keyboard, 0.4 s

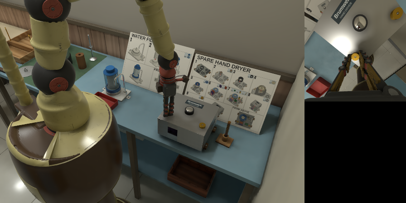R 53 818 851, 0 100 1, 26 0 -97, 26. Base. Camera 969, -1 67 74, 100 2 0

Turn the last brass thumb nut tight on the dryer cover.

> r1 e45 x9
